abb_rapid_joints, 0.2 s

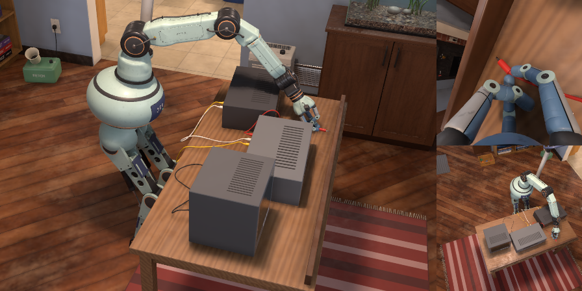R joints -14 63 69 -94 19 -76, 745 120 14, 68 -13 -72, -72 0 -69, 15, tips 0 28 101, 12 5 145, -4 2 142. Torso joints 276. Base. Camera 875 -1885 1307, -22 78 -58, 95 30 3
MoveAbsJ [-14.0,62.6,69.4,-94.3,18.6,-76.1], vmax, fine, tool0;
g_MoveTo 14.8;
Set_thumb [0.0,28.2,101.0];
Set_index [12.0,4.8,144.8];
Set_middle [-4.5,2.4,141.8];
Set_torso [276.3];
Set_base [0.0,0.0,0.0];

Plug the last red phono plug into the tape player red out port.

MoveAbsJ [-14.0,62.0,70.0,-94.4,18.6,-76.0], vmax, fine, tool0;
g_MoveTo 0.0;
Set_thumb [0.0,28.1,100.8];
Set_index [6.6,5.9,143.6];
Set_middle [2.7,1.3,137.9];
Set_base [0.1,0.0,0.0];
